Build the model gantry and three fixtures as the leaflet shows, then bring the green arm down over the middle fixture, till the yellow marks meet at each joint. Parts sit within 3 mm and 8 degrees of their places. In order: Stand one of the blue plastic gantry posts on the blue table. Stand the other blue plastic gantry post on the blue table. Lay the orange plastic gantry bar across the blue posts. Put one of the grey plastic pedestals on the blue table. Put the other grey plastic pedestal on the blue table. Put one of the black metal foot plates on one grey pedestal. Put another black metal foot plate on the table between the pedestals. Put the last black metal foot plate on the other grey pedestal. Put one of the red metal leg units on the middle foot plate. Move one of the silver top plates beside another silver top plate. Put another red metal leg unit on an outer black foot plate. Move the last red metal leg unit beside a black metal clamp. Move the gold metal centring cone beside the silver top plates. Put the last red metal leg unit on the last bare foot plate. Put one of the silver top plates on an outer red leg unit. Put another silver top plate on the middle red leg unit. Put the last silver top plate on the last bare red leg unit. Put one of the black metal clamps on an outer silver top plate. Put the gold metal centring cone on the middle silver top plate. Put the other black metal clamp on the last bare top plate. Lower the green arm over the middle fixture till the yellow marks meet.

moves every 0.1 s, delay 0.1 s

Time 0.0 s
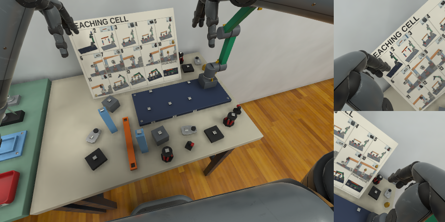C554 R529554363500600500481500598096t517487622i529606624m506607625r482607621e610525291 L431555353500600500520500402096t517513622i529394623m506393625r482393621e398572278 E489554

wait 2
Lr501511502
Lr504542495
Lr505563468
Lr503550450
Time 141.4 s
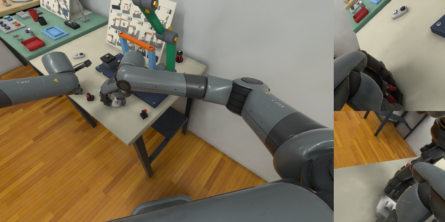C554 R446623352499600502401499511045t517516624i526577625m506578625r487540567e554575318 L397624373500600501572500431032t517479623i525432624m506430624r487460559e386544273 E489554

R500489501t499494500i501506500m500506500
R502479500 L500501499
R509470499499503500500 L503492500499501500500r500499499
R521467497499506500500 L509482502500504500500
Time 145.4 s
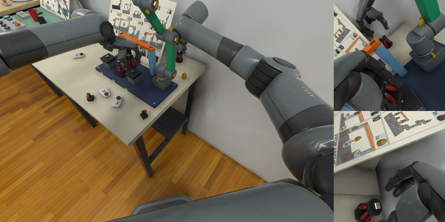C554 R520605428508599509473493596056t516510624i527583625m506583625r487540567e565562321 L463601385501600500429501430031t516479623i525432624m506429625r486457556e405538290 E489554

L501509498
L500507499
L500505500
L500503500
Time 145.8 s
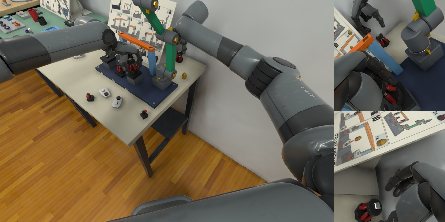C554 R520605428508599509473493596056t516510624i527583625m506583625r487540567e565562321 L463605385501600500429501430031t516479623i525432624m506429625r486457556e404540290 E489554

L500502500
hold
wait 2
L500501499
L500503499
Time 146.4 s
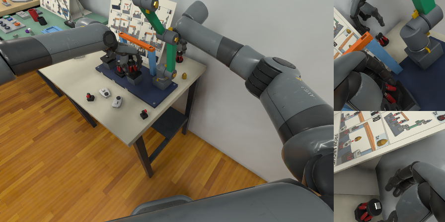C554 R520605428508599509473493596056t516510624i527583625m506583625r487540567e565562321 L463606385501600500429501430031t516479623i525432624m506429625r486457556e405541290 E489554

L500504500
L500503500
hold
hold
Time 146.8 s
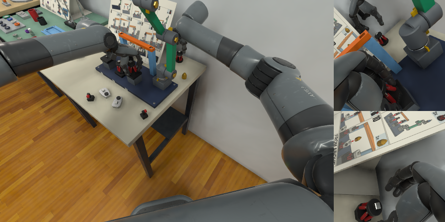C554 R520605428508599509473493596056t516510624i527583625m506583625r487540567e565562321 L463607385501600500428501430031t516479623i525433624m506429624r486457556e405542290 E489554

Lt503480496i499508498m500511496
L500500500t500501500i500501500m500501500
Li500499500m500499500
Lt500501500i500498500m500498500
Lt500501500i500498500m500498500
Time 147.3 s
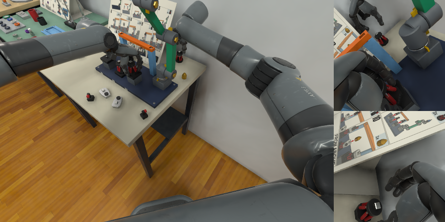C554 R520605428508599509473493596056t516510624i527583625m506583625r487540567e565562321 L463607385501600500429501430036t516482623i526431624m506428625r486457556e405542290 E489554

Lt500501500i500497500m500497500
Lt500507499i501492500m500491500r500501504
Lt500508500i501489500m500487500r500501505
Lt500505500m500489500r500501505
Lm500498500r500501505
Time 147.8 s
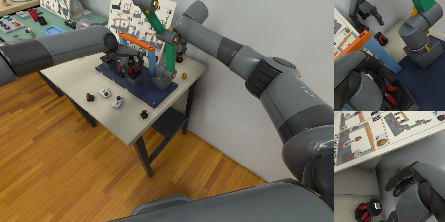C554 R520605428508599509473493596056t516510624i527583625m506583625r487540567e565562321 L463607385501600500429501430053t516489623i526421625m506417625r487458561e405542290 E489554

R500502500 Lm500503500r500501505
R499510502500501500500 Lt501499500r500501504
R497518503500502500500
R497523504500502500500
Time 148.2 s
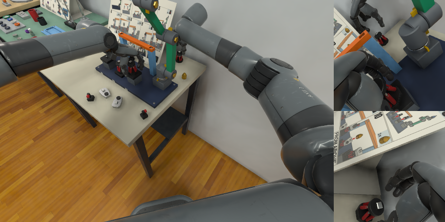C554 R519607429508599509474493596056t516510624i527583625m506583625r487540567e564563321 L463607385501600500429501430054t517489623i527418625m506418625r487460566e405542291 E489554

R497525504500502500500
R498526502
R499525501
R499521501
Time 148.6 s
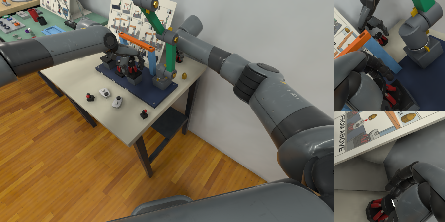C554 R518618430508599509476493597056t516510624i527583625m506583625r487540567e559566321 L463607385501600500429501430054t517489623i527418625m506418625r487460566e405542290 E489554

R500515501
R499508500
hold
Rt501500500
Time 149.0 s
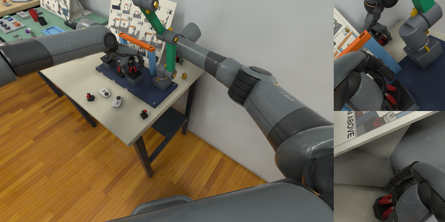C554 R518623430508599509476493597056t516510624i527583625m506583625r487540567e555568320 L463607385501600500429501430054t517489623i527418625m506418625r487460566e405542291 E489554

hold
Rt501505500i500497500m500496500
R500503500501500500500i500495500m500495500 L500500500
Rm500495500
Rt501505500i500495500m500494500
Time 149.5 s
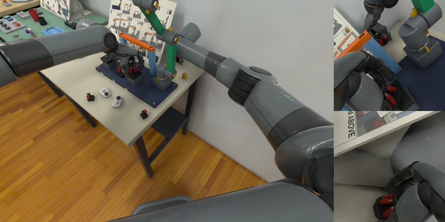C554 R518623430509599509476493597052t516511623i527579625m506579625r487540567e555569320 L463607385501600500429501430054t517489623i527418625m506418625r487460567e405542291 E489554

Rt501505500i500495500m500494500
Ri500495500m500494500
Rt501505500i499495500m500494500
Rt501506500i499495500m500494500
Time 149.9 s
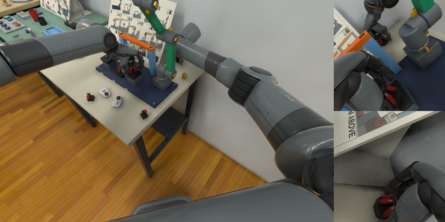C554 R518623430509599509476493597044t516512623i526574625m506572625r487540567e555569320 L463607385501600500429501430054t517489623i527418625m506418625r487460567e405542291 E489554

Ri499494500m500494500
Rt501506500i499494500m500494500
Rt501501500i499494500m500500499
Rt501511499i500496499m500495498
Rt503527495i499490496m500489495r500500497
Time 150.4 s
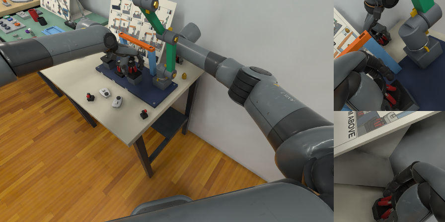C554 R518623430508599509476493597037t516513624i525567625m506567625r487540567e555569320 L463607385501600500429501430054t517489623i527418625m506418625r487460567e405542291 E489554

Rt504540489i499484494m500483493
Rt505541487i499482494m500482492r500500497
Rt505541487i498481494m500481492r500500497
Rt504540487r500500497
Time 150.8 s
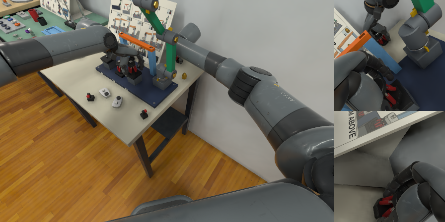C554 R518623430508599510476493597032t516517623i525566624m506566624r487540564e556569320 L463607385501600500429501430054t517489623i527418625m506418625r487460567e405542291 E489554

Rm500481492r500500497
Ri499484494r500500497
R500502501500500500500
Rt507538488m500480491r500501498
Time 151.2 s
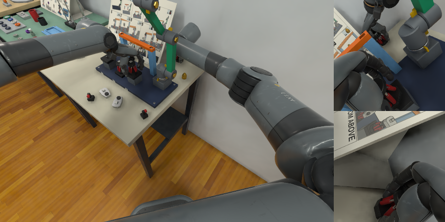C554 R517622431508599511476492597029t514519623i525563624m506566625r487540560e556569321 L463607385501600500429501430054t517489623i527418625m506418625r487460567e405542291 E489554

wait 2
Rr500501499
R500501501500500500500
hold
R500501500
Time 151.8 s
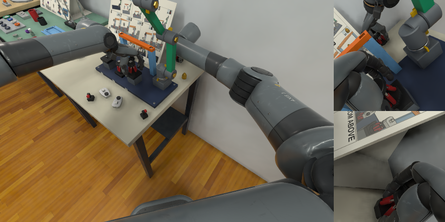C554 R517622431508599511475491596029t514519623i525564624m506566625r487542557e556569320 L463607385501600500429501430054t517489623i527418625m506418625r487460567e405542291 E489554

hold
R500500500t508537487r500501499
hold
hold
hold
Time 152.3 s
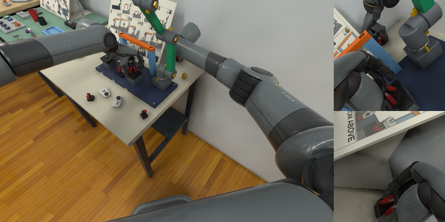C554 R517622431508599511475491596029t516520623i525564624m506566625r486543556e556569320 L463607385501600500429501430054t517489623i527418625m506418625r487460567e405542290 E489554

Rt505530492i499486496m500483492
R502503500499500500500t501512498i500495498m500493497
R503506499498500500500t500499500i500500499m500501500
Rt500499500i500501500
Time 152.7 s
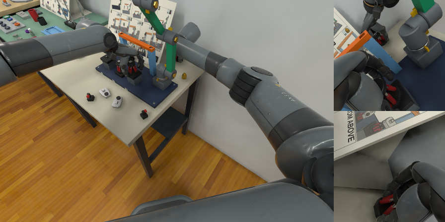C554 R517622431508599511475491596030t516519623i525565624m506566625r486543556e556569320 L463607385501600500429501430054t517489623i527418625m506418625r487460567e405542291 E489554

R502506499t500499499i500501500m500502500
Rt500498499i500502500m500503500
Rt500496500i501506501m500507501r500499501
Rt500493500i501513501m500514500r500499505
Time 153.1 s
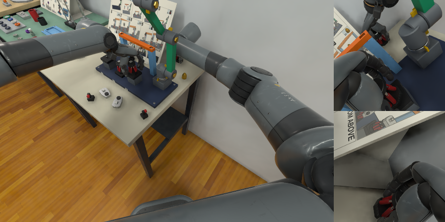C554 R517623431508599510475492597034t516517623i525567624m506568625r486543556e556569320 L463607385501600500429501430054t517489623i527418625m506418625r487460567e405542291 E489554

Rt501492500i502517500m500517499r500497506
Rt501493501i501511500m500510499r500498507
Rt501494501i500504500m500503500r500499505
Rm500498500r500500504
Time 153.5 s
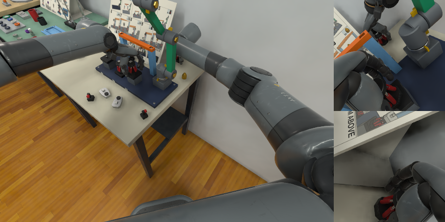C554 R518623430508599510475493597057t516511623i527583624m506585624r487540563e556569320 L463607385501600500429501430054t517489623i527418625m506418625r487460567e405542291 E489554

Rt501496500
hold
Rr500500501
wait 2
R500496500t500504500i500497500m500497500
R500490500500499500500t500510500i500495500m500496500r500500499
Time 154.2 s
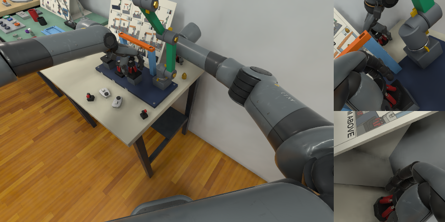C554 R518623430508599509475493597058t517508623i527583625m506583624r487540566e556569320 L463607385501600500429501430054t517489623i527418625m506418625r487460567e405542291 E489554

R501485501499494499500t501524497i499489499m500490498r500500497
R501483500498488498500t502535492i499482497m500483496
R501484500498487498500t500494500i500503500m500502500r500500501
R500486500498489498500t499482503m500508502
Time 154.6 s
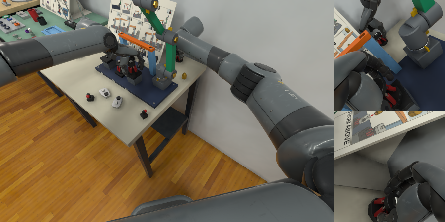C554 R518618430509599508467495594024t518531621i526571624m506572622r487540564e557566321 L463607385501600500429501430054t517489623i527418625m506418625r487460567e405542290 E489554

R500491500499493499500t499477503i501510501m500511502
Rt499492501i500504501m500504501r500500501
Rt500499500i500501500m500501500
Ri500499500
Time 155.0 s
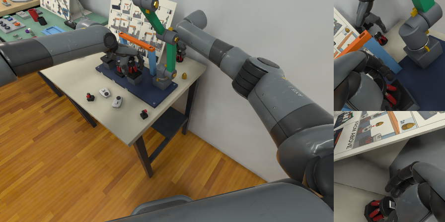C554 R518614430510599508456497590053t517511624i527581625m506581624r487540566e557563322 L463607385501600500429501430054t517489623i527418625m506418625r487460567e405542290 E489554

Rt500506500i500498500m500497500
Rt500506500i500495500m500495500
Rm500495500
Rt500504500i500495500m500495500
Rt500504500i500495500m500495500
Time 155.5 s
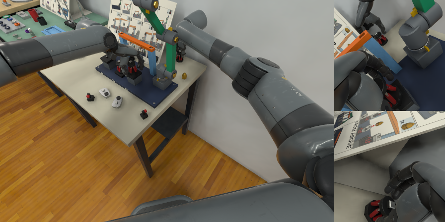C554 R518614430510599508457497590042t517518624i526577625m506576624r487540567e557563322 L463607385501600500429501430054t517489623i527418625m506418625r487460567e405542290 E489554

Rt500504500i500495500m500495500
Rt500504500i500495500m500495500
Rt500505500i500495500m500495500
Rt500505500i499495500m500495500
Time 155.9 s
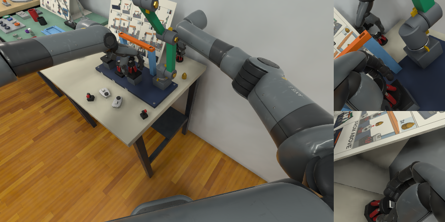C554 R518614430510599508457497590032t517522624i526571625m506570624r487540567e557563322 L463607385501600500429501430054t517489623i527418625m506418625r487460567e405542290 E489554

Rt500500499i499495500m500501500
Rt500507498i500497499m500497499
Rt502523494i499491497m500490496r500500498
Rt503530491i499488496m500486495r500500497
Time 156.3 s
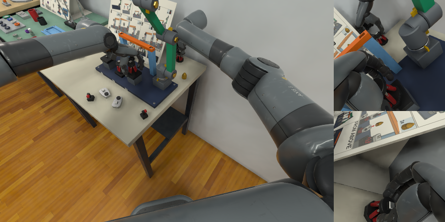C554 R518614430510599508457497590028t517523624i525567625m506569625r487540567e557563322 L463607385501600500429501430054t517489623i527418625m506418625r487460567e405542290 E489554

R500499500t503528491i499487496r500500497
Rm500485495r500500497
Rr500500497
Rr500500497
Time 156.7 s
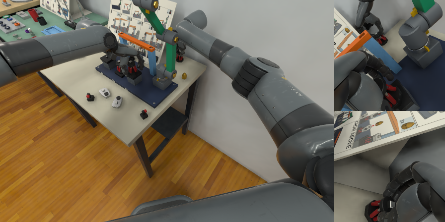C554 R518614430510599508457497590025t517526623i525567624m506569625r487540563e557563322 L463607385501600500429501430054t517489623i527418625m506418625r487460567e405542290 E489554

hold
Rm500485494r500500497
hold
R501496497
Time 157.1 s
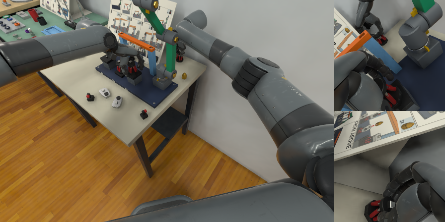C554 R518614430510599508457497590025t517526623i525567624m506569625r487540560e557563322 L463607385501600500429501430054t517489623i527418625m506418625r487460567e405542290 E489554

R503493494r500501499
R506491489
R507490484
R508490481t503528490i499486496m500484494r500501499
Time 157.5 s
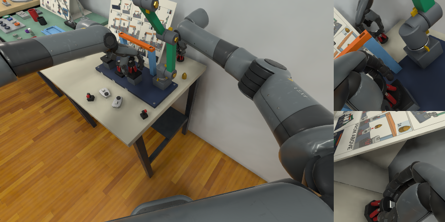C554 R519612428510599508457497590025t517526623i525567624m506568625r487541558e563564321 L463607385501600500429501430054t517489623i527418625m506418625r487460567e405542290 E489554

R508492482t504532488i499484495m500483493
R505495489t504535486i499482494m500481492r500501499
Rt505537484i498481493m500480491r500501499
hold
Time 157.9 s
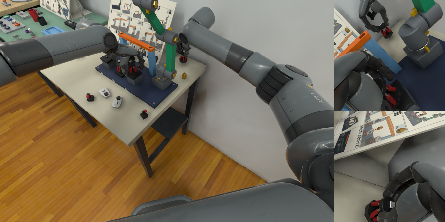C554 R522609421510599508457497590024t517526623i525566624m506568625r487542557e573566318 L463607385501600500428501430054t517489623i527418625m506418625r487460567e405542291 E489554

Rt505536485
R501499498500499500500 L500497500t500503500i500497500m500497500
R507495492500494500500 L500487499t500504500i500495500m500495500
R513489484500488500500 L500474499t500504500m500496500
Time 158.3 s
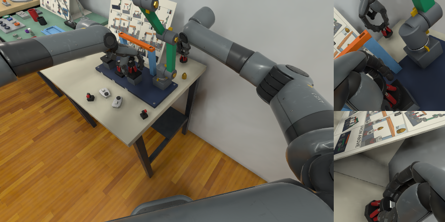C554 R523609421510599508456497590024t517526623i525566624m506568625r486543556e574566318 L463607385501600500429501430055t517489623i527418625m506417625r487460567e405542290 E489554

R516483469500485500500e541492484 L500458498500499500500
R516480455500484500500 L497450494500496500500
R513481445499485500500 L484459480500490501500
R508485440499485500500 L470474465500484501500e465472463
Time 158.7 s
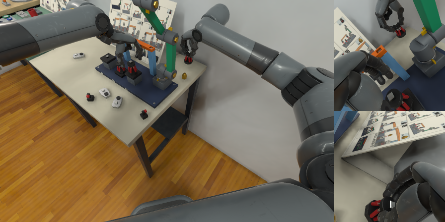C554 R528603409508599511439497579024t517526623i525566624m506568625r486543556e589563311 L463591383501600500430501428062t517493623i527414625m506414624r487460567e402535288 E489554

R503490437499485500500 L461490455500480500500
R500495437499485500500 L460499452500478500500
R495499437499485501500 L461504452499478500500
R489501439499483501500 L461505453499478501500
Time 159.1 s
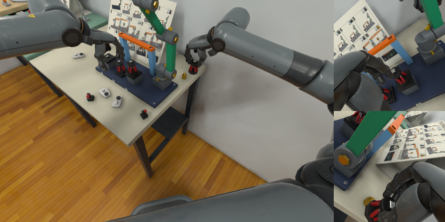C554 R530598383506599512423497564024t517526623i525566624m506568625r486543556e608559297 L448585366501600501453501412062t517493623i527414625m506414624r487460567e387525269 E489554

R478501443499482500500e513488484 L463506456499481501500
R467501447499481500500e504495495 L467506460499485500500
R456500456499481500500e493507509 L474504470499490500500
R449499465499482500500e484516520 L482503480499494501500
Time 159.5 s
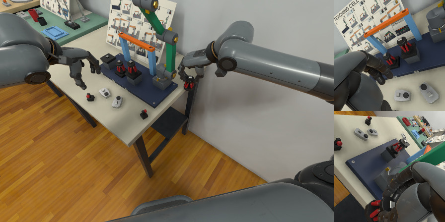C554 R521598358502599514409496542024t517526623i525566624m506568625r486543556e614555289 L432586347501600501480501402062t517493623i527414625m506414624r487460567e377524247 E489554

R445497472499483500500e474518529 L490502491
R442496475499483501500
R441495477500484501500 L500501500499500500500
R442496477500484500500
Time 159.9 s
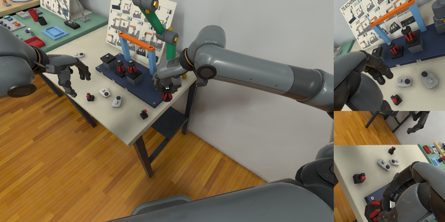C554 R498598345499599513401497517024t517526623i525566624m506568625r486543556e603562300 L427587342500600501485501401062t517493623i527414625m506414624r487460567e376524240 E489554

R443500477500483500500
R445506477500481501500
R452515479500480501500
R460522483500481501500
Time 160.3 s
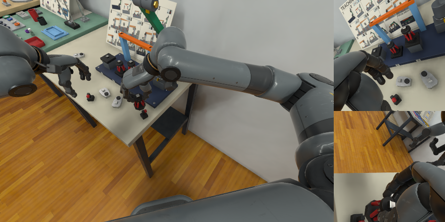C554 R473598335496599512400497491024t517526623i525566624m506568625r486543556e584568313 L427587341500600500485500401062t517493623i527414625m506414624r487460567e376524241 E489554

R471522489500485501500
R481518493500489501500
R491515497500494501500
R497514499
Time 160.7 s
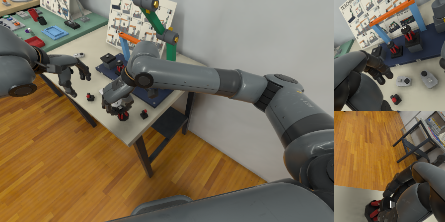C554 R459607329493599510405497468024t517526623i525566624m506568625r486543556e571572316 L428587341500600500485500401062t517493623i527414625m506414624r487460567e376524241 E489554

R500512500
R501510500
R501507500
R500505500
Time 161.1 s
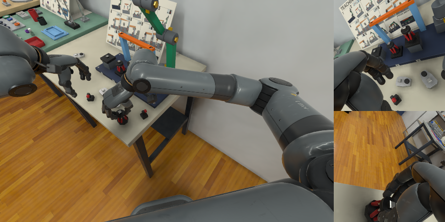C554 R458612329492599510406496466024t517526623i525566624m506568625r486543556e570574316 L427587342500600500485500401062t517493623i527414625m506414624r487460567e376524241 E489554

R500503500
hold
hold
R500500500
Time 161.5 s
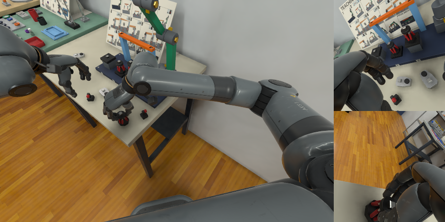C554 R458614329492599510406496466024t517526623i525566624m506568625r486543556e570575315 L427587342500600500485500401062t517493623i527414625m506414624r487460567e376524241 E489554

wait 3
R500500499
R500501500
R500502500
R500503500
R500499500
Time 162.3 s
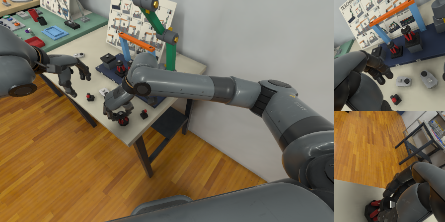C554 R458615329492599510406496466024t517526623i525566624m506568625r486543556e570575315 L427587342500600500485500401062t517493623i527414625m506414624r487460567e376524241 E489554

R501499500
hold
hold
hold
hold
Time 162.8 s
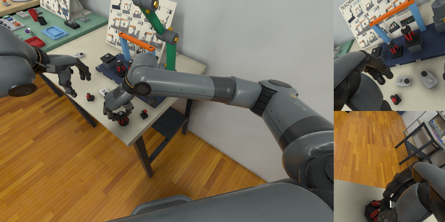C554 R459614329492599510406496466024t517526623i525566624m506568625r486543556e570575315 L427587342500600500485500401062t517493623i527414625m506414624r487460567e376524241 E489554

Rt503521493i499490497m500488495
R500499500t500502500i500499500m500499500
Rt500499500i500501500m500501500
R500499500t500499500i500502500m500502500
Rt500499500i500502500m500502500
